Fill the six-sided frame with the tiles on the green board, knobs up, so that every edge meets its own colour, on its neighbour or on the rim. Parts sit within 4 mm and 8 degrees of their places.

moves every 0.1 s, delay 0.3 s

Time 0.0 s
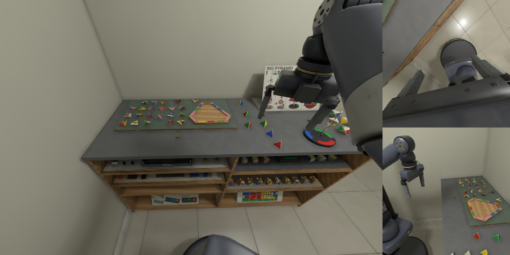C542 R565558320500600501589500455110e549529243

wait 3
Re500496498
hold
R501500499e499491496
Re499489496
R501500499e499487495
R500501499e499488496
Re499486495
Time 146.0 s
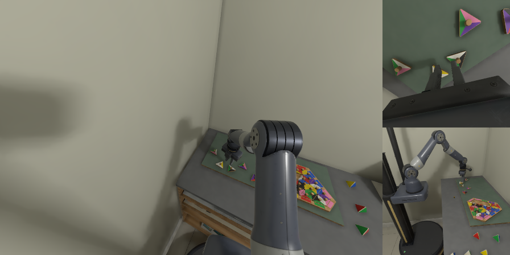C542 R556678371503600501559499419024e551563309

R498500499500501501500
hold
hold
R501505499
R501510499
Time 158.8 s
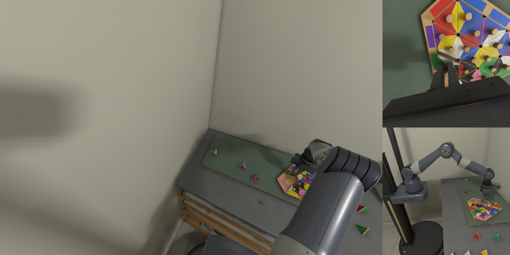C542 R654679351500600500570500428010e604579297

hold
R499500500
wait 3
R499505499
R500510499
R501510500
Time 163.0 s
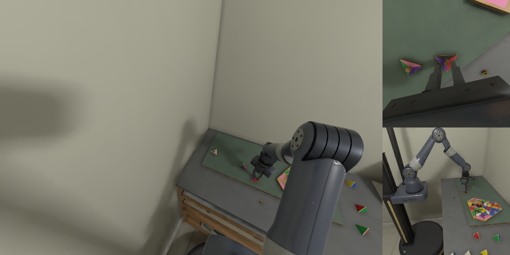C542 R597680347500600500556500417024e575557298

R500505500
R500510500
R500511499
R500508499500500500494
R500505499
R500503499501500500481
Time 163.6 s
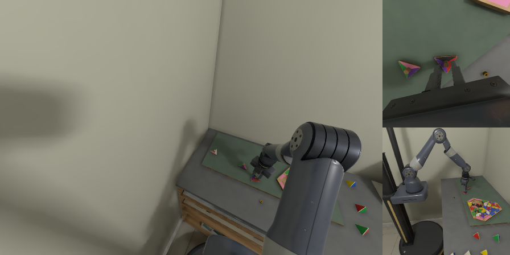C542 R597683347500600500556500417024e575559299

hold
R500500499
hold
R500499499
R500492499
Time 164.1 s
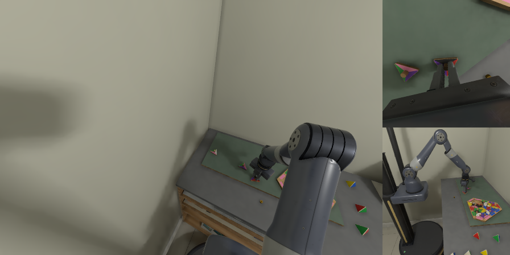C542 R597685347500600500556500417011e576560300

R501484499
R507481498500497500500
R515482498500493500500
R527484498499488500500
R539486497500484500500
R553490496500480500500
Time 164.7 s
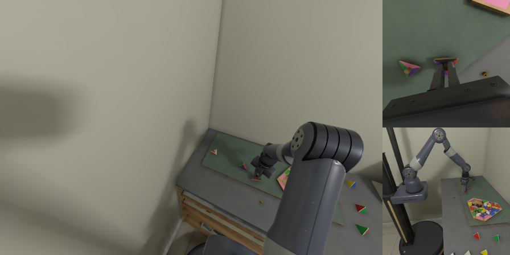C542 R598680347500600501558500418011e576557298

R562494496500477500500
R566499495500476500500
R564503495500476500500
R555506495500479500500
R542508496501483500500
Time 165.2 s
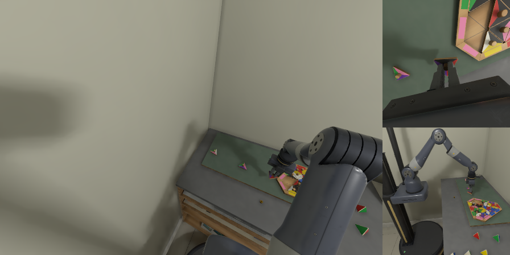C542 R622674346500600500581500441011e586560294

R527509498501488499500
R516510499500493499500
R506506499500497499500
hold
hold
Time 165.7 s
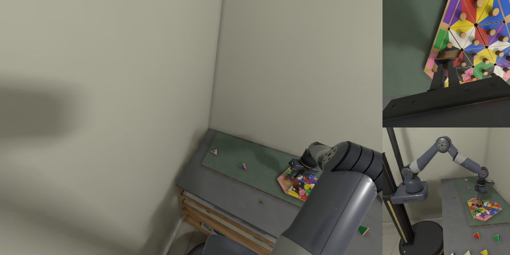C542 R648677344499600500596501472011e600571293

R500499500
hold
R500500499
R500505499500499500500
R500510499
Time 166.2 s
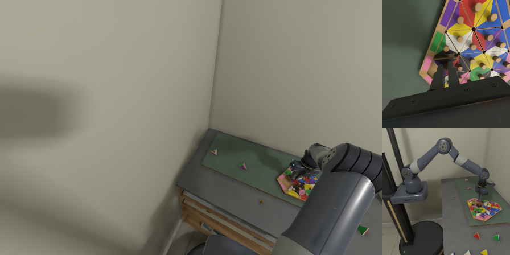C542 R650679344500600500597500475011e602573294

R501511500
R503507500
R502503500
R500501499500500500513
hold
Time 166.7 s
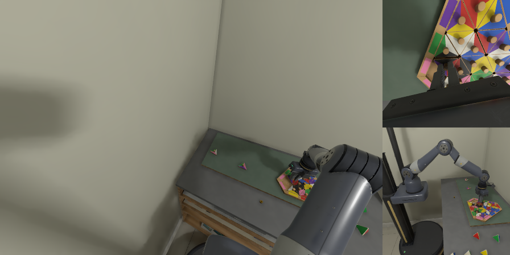C542 R650683344500600500597500476011e603575295

hold
hold
R500498499
R500491499
R499484500
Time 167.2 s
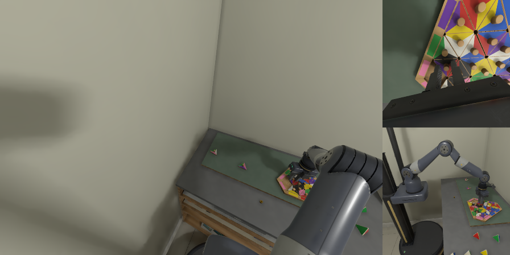C542 R651684344500600500597500476024e603576295

R494485501500504500500
R488490503500508500500
R478494507500514500500
R469495511500519500500
R458495514500524500500
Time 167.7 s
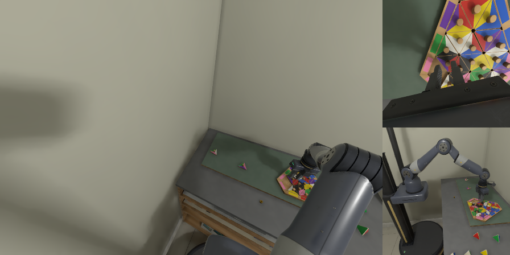C542 R649679345500600500596500472024e602573294

R451495517500527500500
R448495518500529500500
R447497519500530500500
R448499518500529500500
R448500518500529500500
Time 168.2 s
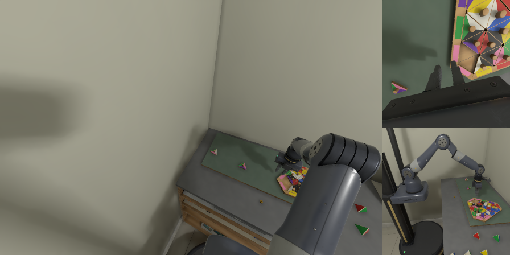C542 R629677353500600500576500435024e592567297

R449502517500529500500
R450505517500529500500
R455506515500527500500
R463506512501523500500
R476504508501517500500
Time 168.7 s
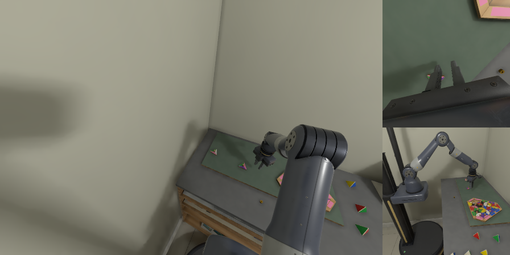C542 R601677363500600500531500405024e577564303

R485504505500512500500
R493502502500507500500
hold
hold
hold
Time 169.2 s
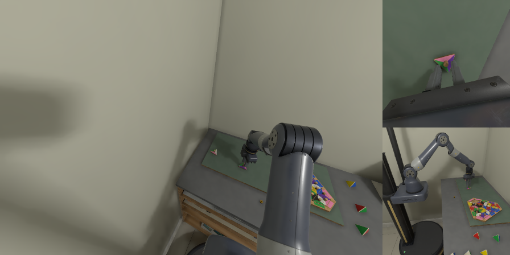C542 R586680369500600500497500400024e568566308

R501504499
R501509499
R500511499
R500509499500500500495
R500505499
R500503499500500500477
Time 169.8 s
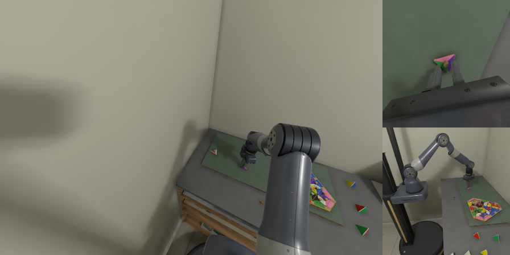C542 R586682369500600500496500400024e568567309

hold
hold
hold
R500499499
R500492499
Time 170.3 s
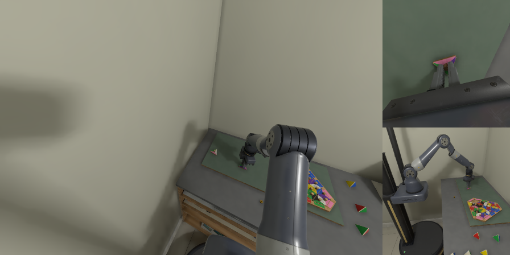C542 R586685369500600500496500400011e569569310

R501485499501499501500
R505481496501493501500
R511481494500486500500
R519484491500477500500
R528486487500468500500
R537490482500460500500
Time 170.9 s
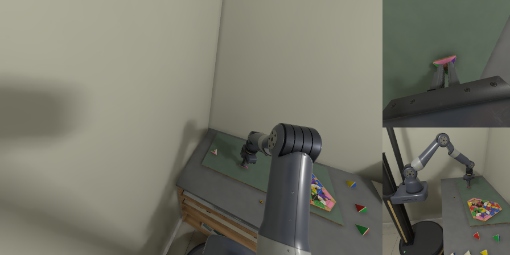C542 R587679368500600500504500400011e569565307

R543492480500454500500
R545495478500451500500
R545497478500451500500
R546500478500451500500
R545502479500451500500
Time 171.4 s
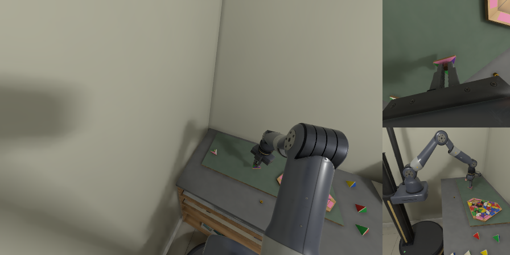C542 R605674360500600500567500426011e579561300

R545503479500451500500
R545504479500452500500
R538505482500459500500
R528507486500467500500
R518508491501477500500
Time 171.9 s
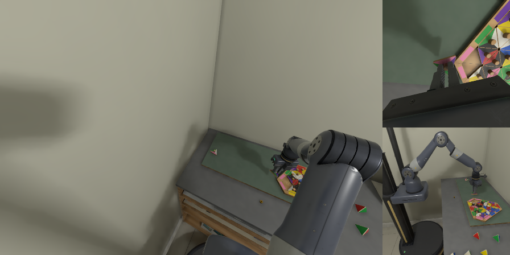C542 R628674350500600500600500500011e589564296

R511509494501485500500
R504505497500493499500
R501502498
hold
R499499499500500500500
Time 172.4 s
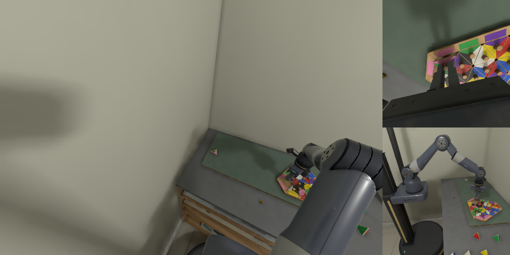C542 R642679343499600500585500552011e598568294

R499500499
R500505499
R500510499
R501510501
R501507503
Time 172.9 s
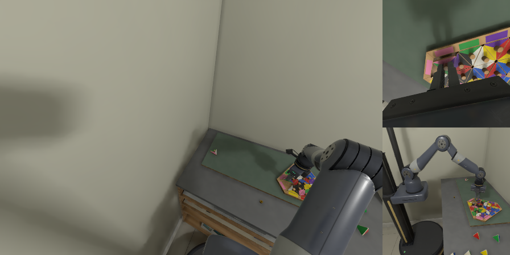C542 R642680343500600500584500554011e598569294

hold
R500501500500500500513
hold
hold
hold
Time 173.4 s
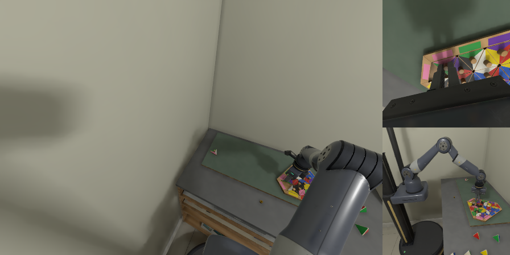C542 R643684344500600500584500554011e599572296

R500497499
R500491499
R499484499
R494485502
R488490506
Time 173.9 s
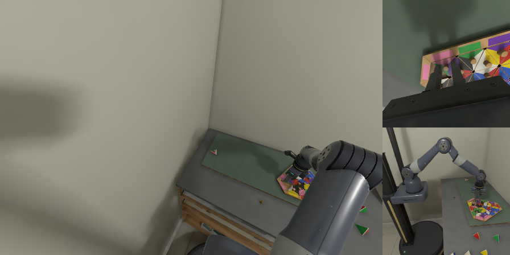C542 R643684344500600500584500554024e599572296

R478494511
R468495515500501500500
R458495521
R451495526
R448496527
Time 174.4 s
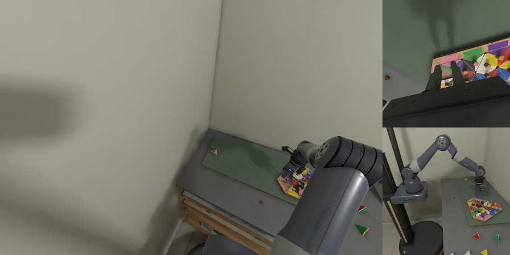C542 R636678348500600500584500554024e595568296

R448495527501501500500
R449495527
R447496527
R447498527500501500500
R449499527
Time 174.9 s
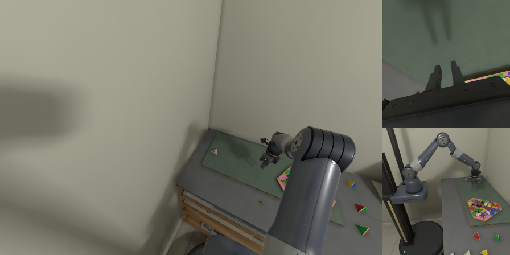C542 R606675364500600500585500552024e578565304

R449500526
R448502527
R448503527500501501500
R449504527
R449504527
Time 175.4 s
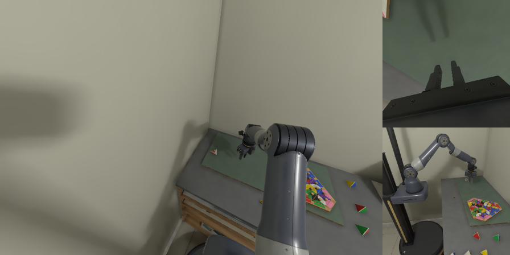C542 R581675378501600500586499552024e566567310

R449504526501501500500
R456504522
R464505518
R475505513
R485504507
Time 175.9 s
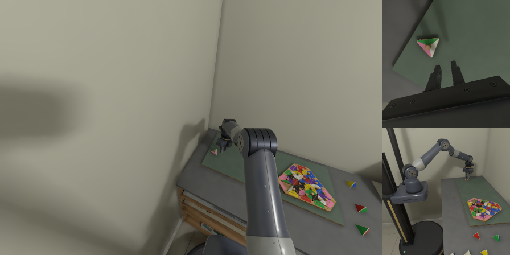C542 R551678394500600500587500550024e550580319

R494502503
R498500500
hold
hold
R501504499
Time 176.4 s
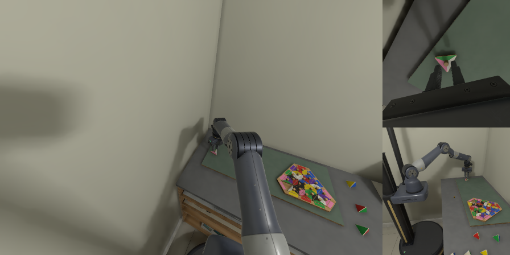C542 R543680398500600500587500550024e546585322

R501509499
R501510499
R501508498500500500495
R501505498
R501503499500500500481
hold
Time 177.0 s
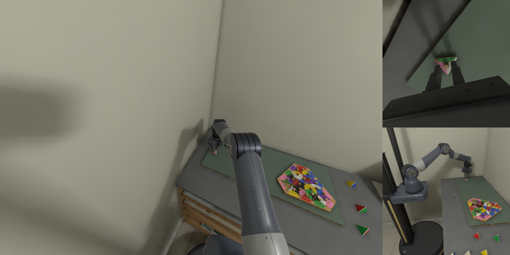C542 R543683398500600500587500550024e546587322

hold
hold
R500498498
R500492498
R501484499500501500500
R505481496500502500500
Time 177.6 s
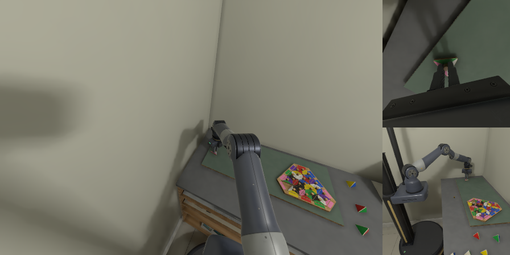C542 R543685398500600500587500550011e546588323

R512481492500503500500
R522484485500506500500
R531487479500508500500
R540490473500510500500
R547492469500511500500
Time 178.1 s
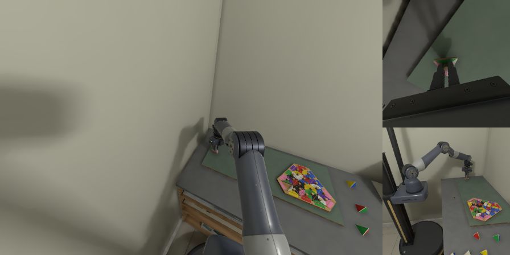C542 R546678397500600500588500548011e547583321

R551493466500512500500
R551494466500512500500
R551495466500512500500
R551495466499512500500
R551497466499512499500
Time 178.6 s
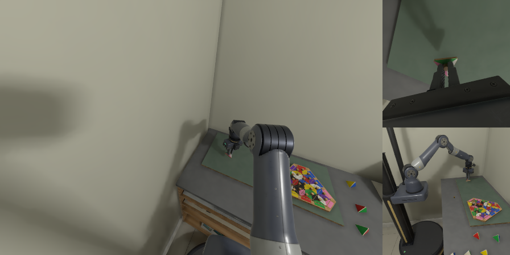C542 R570673381500600500596500528011e561567310

R550499467500512499500
R551500466500512500500
R551502466500512500500
R551503467500512500500
R550504467500512499500
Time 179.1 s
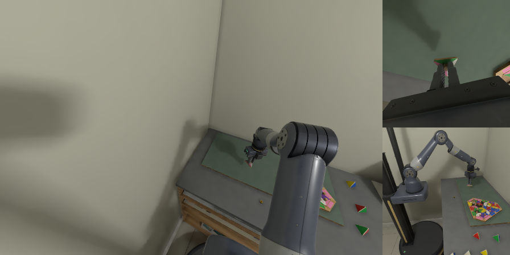C542 R598672363500600500600500505011e575560301

R550504467500512499500
R549505467499512500500
R542505472500510500500
R531506479500508499500
R520508486500506499500
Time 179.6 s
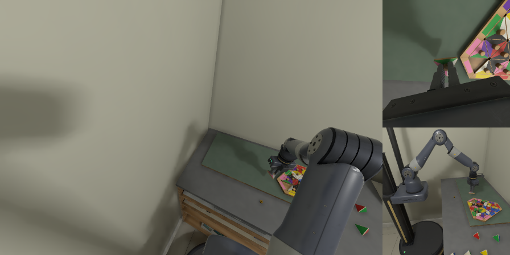C542 R623674347500600500599500485011e587560294

R512510492500503500500
R506506496500502500500
hold
R499499499
hold
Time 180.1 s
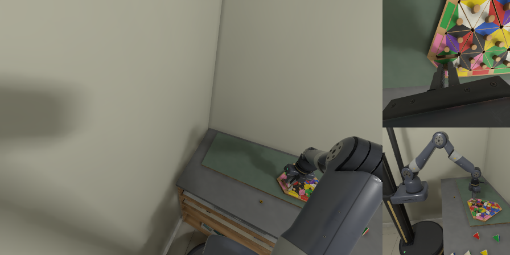C542 R639679336500600500596500471011e597564291

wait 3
R499499500
hold
hold
R499500499
hold
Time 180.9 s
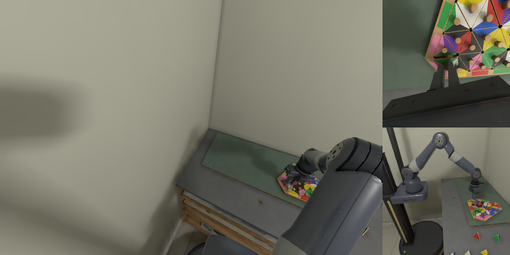C542 R638679337500600500596500471011e596564291

R500501499
R500505499
R500507498
R500506498
R500505499
R499505500
R499504500
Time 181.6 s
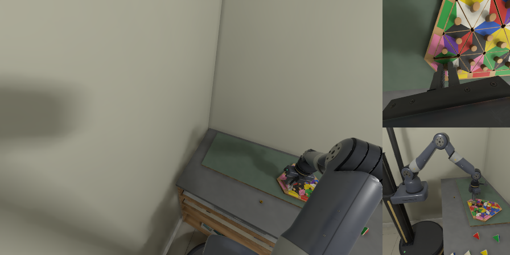C542 R638682336500600500596500471011e597565291

R500502499
R500501499500500500513
hold
hold
hold
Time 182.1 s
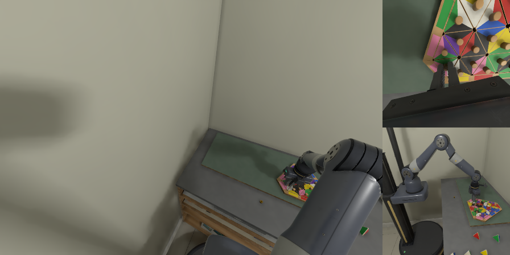C542 R638684336500600500596500471011e598567292

R500494499
R500486499
R500482499
R500485499
R502484499500500500540
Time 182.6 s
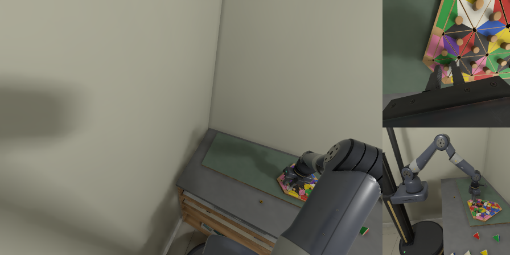C542 R639683336500600500596500471024e597565291

R505477500500500500540
R510469501500500500540
R517464502500500500540
R522466503500500500540
R524475504500500500540
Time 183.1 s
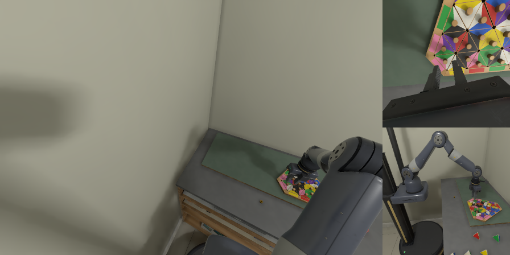C542 R640672337500600500596500471038e595561288

R521485503500500500540
R516492502500500500540
R509496501
hold
hold
